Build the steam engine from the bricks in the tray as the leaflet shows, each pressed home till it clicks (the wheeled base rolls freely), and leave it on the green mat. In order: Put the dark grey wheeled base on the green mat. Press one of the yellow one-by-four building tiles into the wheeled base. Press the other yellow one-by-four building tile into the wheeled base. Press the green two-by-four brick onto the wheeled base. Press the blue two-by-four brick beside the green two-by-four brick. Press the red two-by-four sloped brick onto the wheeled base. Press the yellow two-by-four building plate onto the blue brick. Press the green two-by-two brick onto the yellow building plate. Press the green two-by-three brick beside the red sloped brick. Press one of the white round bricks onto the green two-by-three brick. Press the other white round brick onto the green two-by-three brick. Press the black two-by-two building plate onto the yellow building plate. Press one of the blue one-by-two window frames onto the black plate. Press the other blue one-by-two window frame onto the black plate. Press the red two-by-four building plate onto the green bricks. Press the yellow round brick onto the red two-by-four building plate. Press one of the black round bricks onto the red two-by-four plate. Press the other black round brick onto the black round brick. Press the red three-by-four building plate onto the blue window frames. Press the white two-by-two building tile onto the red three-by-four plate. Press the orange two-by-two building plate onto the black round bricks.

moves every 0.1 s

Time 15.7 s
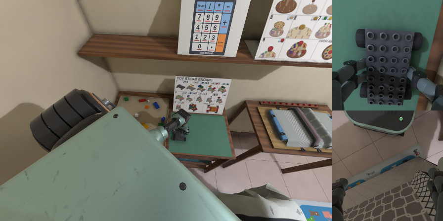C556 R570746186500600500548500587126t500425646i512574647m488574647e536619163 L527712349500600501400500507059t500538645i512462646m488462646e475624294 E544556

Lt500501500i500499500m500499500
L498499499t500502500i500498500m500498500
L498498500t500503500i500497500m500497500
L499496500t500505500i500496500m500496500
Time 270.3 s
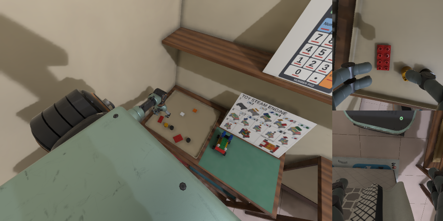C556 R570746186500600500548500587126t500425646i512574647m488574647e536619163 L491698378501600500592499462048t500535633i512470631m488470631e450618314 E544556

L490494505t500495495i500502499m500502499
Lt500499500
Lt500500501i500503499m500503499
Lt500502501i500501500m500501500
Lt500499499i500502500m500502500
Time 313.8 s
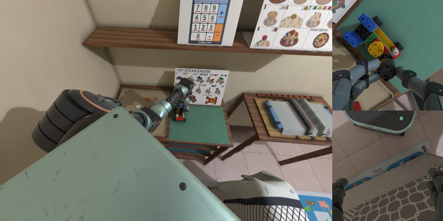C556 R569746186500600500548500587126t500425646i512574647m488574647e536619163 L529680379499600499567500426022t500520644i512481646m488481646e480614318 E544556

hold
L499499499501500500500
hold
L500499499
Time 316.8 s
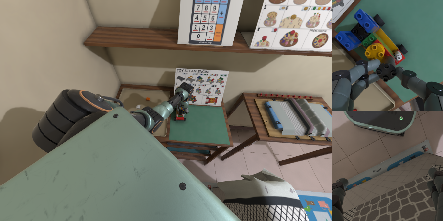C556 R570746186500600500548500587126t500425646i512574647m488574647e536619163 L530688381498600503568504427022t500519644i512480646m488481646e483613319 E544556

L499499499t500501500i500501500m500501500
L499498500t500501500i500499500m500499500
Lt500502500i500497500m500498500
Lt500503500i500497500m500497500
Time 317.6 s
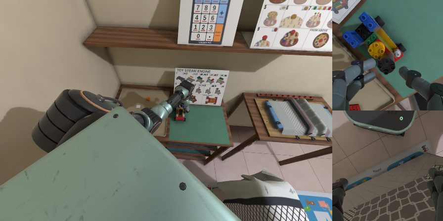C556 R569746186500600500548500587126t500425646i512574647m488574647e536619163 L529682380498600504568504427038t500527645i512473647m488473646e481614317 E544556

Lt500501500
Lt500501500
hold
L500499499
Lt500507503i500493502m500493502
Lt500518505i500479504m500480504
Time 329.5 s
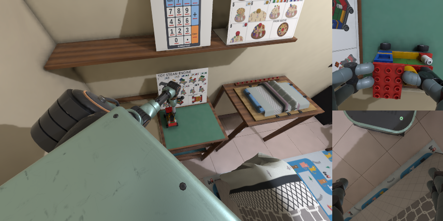C556 R570746186500600500548500587126t500425646i512574647m488574647e536619163 L512690386500600503521503402041t500530630i512473631m488473631e468615320 E544556

L499503500
L499503499
L500502499
L500502499
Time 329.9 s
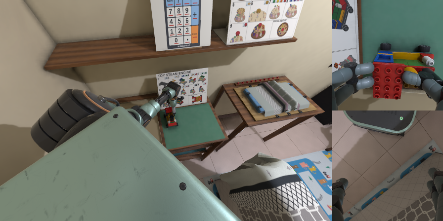C556 R570746186500600500548500587126t500425646i512574647m488574647e536619163 L512691386500600503521503402040t500530630i512473631m488473631e469615320 E544556

L500503498
L499505499
L499505499
L499504499t500493497i500507497m500506498
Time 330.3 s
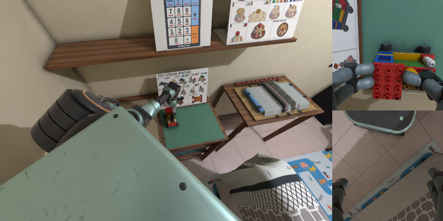C556 R570746186500600500548500587126t500425646i512574647m488574647e536619163 L512692387499600503521503402040t500530630i512473631m488473630e470614321 E544556

L499504498t500496499i500504499m500504500
hold
hold
L499501499t500498499i500502499m500501500
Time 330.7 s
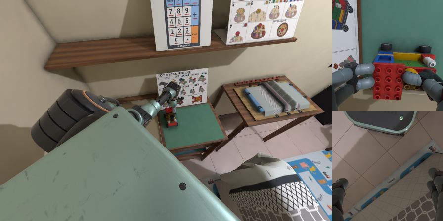C556 R570746186500600500548500587126t500425646i512574647m488574647e536619163 L512692387499600503521503402041t500531630i512474630m488474630e470614321 E544556

L499499499t500499500i500500499m500501500
Lt500502500i500498500m500498500
L499498500t500503500i500497500m500497500
Lt500505501i500495500m500495500
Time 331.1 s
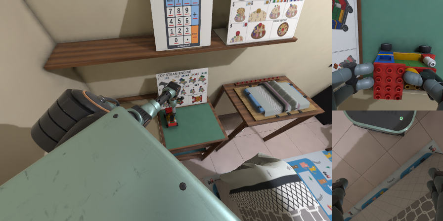C556 R569745186500600500548500587126t500425646i512574647m488574647e536619162 L512692386499600503521503402043t500532630i512472630m488473630e469614320 E544556

Lt500505504i500493504m500493504
Lt500502502i500495503
Lt500500501
L500500499
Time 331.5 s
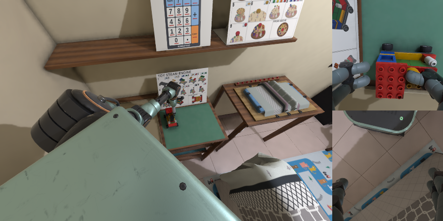C556 R570746186500600500548500587126t500425646i512574647m488574647e536619163 L512691387500600503521503402053t500536632i512466633m488466633e469614321 E544556

Lt500499500
hold
L499498499
L497493499500500500500t500501501
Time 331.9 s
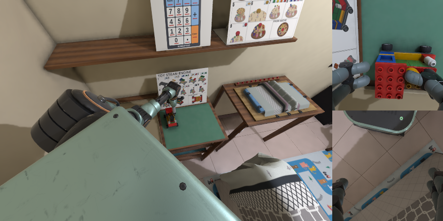C556 R570746186500600500548500587126t500425646i512574647m488574647e536619163 L512691386500600503521503402052t500534632i512466633m488466633e469614320 E544556

L494488500499500500500
L489490500498499500500
L487495500498499499500
L491499499
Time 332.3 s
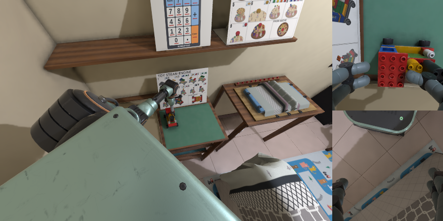C556 R570746186500600500548500587126t500425646i512574647m488574647e536619163 L508688387500600500522500402053t500535633i512466633m488466633e466614321 E544556

L496499500499500500500
hold
hold
hold
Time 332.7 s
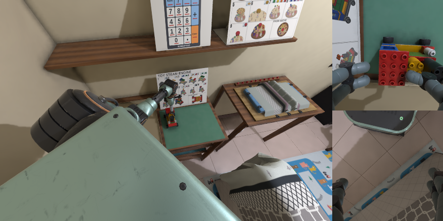C556 R570746186500600500548500587126t500425646i512574647m488574647e536619163 L508688387500600499522499402053t500535633i512466633m488466633e465614321 E544556

hold
Lt500494497i500505497m500505497
hold
hold
Lt500499499i500505499m500504499
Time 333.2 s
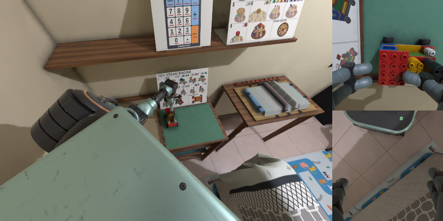C556 R570746186500600500548500587126t500425646i512574647m488574647e536619163 L508688387500600499522499402043t500530630i512471631m488470631e465614321 E544556

Li500505500m500505500
Lt500492500i500505500m500505500
Lt500494500i500505500m500505500
L499499499i500505500m500505500
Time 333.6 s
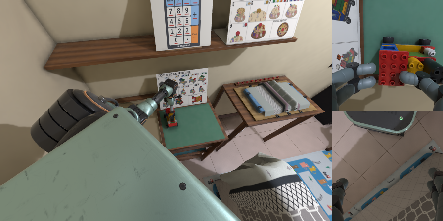C556 R570746186500600500548500587126t500425646i512574647m488574647e536619163 L508688387500600499522499402034t500526630i512476630m488475631e465614321 E544556

Lt500498500i500505500m500505500
Lt500498500i500505500m500505500
Lt500497500i500505500m500505500
Lt500496500i500505500m500505500
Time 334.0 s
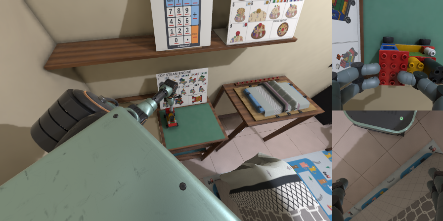C556 R570746186500600500548500587126t500425646i512574647m488574647e536619163 L508688387500600499522499402024t500522630i512482630m488482631e465614321 E544556

Lt500496500i500505500m500505500
Lt500496500i500505500m500505500
Lt500496500i500505500m500505500
Lt500496500m500505500
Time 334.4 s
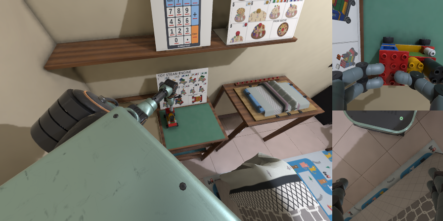C556 R570746186500600500548500587126t500425646i512574647m488574647e536619163 L508688387500600499522499402013t500518630i512488630m488487631e465614321 E544556

Lt500496500m500503500
Lt500495500
Lt500498499
Lt500497498i500503499m500503499
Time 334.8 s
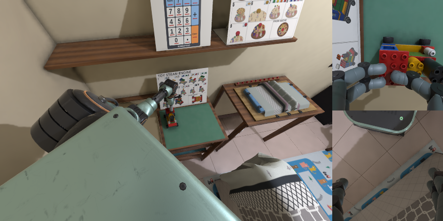C556 R570746186500600500548500587126t500425646i512574647m488574647e536619163 L508688387500600499522499402006t500513629i512490630m488490630e465614321 E544556

L500501498t500498500i500501500m500501500
L500505497t500497499i500502499m500502499
L500507496501500500500t500499501i500499501m500499501
L500506498
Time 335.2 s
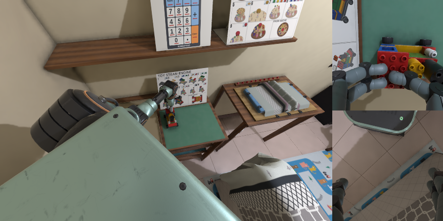C556 R570746186500600500548500587126t500425646i512574647m488574647e536619163 L508690386500600500522500402002t500510629i512491630m488492629e466615321 E544556

L499505499m500498501
L499507499
L499509499t500501501
L499510499i500499501m500498502
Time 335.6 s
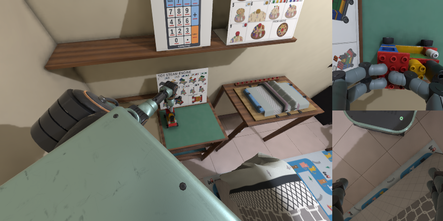C556 R570746186500600500548500587126t500425646i512574647m488574647e536619164 L508691387500600501522501402001t500510628i512491629m488492629e466615322 E544556

L499511498m500497503
Lt500502502i500498502
L499508498t500502503i500498503
L499503498m500496504
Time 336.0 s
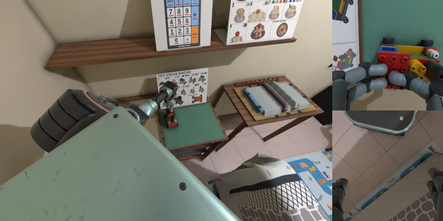C556 R570746187500600500548500587126t500425646i512574647m488574647e536619164 L508691387500600501522501402001t500510628i512492629m488492629e466615322 E544556

L499498499i500497503
L499492499t500503503i500497503m500495504
L499490499
Lt500500499i500501500m500499500
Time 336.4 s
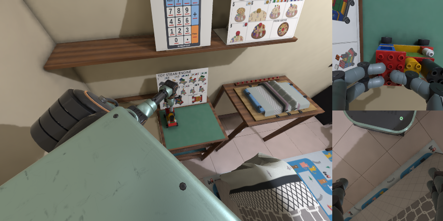C556 R569745186500600500548500587126t500425646i512574647m488574647e536619162 L508689386500600500522500402007t500512631i512489632m488488633e465615320 E544556

Lt500499499i500501499m500502498
L500498499
Li500501499
Lm500501499
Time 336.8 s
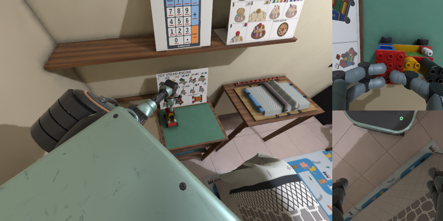C556 R570746186500600500548500587126t500425646i512574647m488574647e536619163 L508688386500600500522500402005t500511630i512490631m488490631e465615321 E544556

L498498499t500504499i500496499m500496499
L494490498t500512500i500487500m500488500
L487482497t500518501i500483500m500482500
L469482494500501499500i500485500
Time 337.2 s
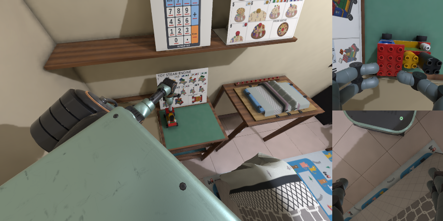C556 R569746186500600500548500587126t500425646i512574647m488574647e536619163 L504683385500600501522501402031t500525630i512477631m488477631e461615320 E544556

L450488492
L438494490500501500500i500496500
L437497490500502500500
L437500490t500500499
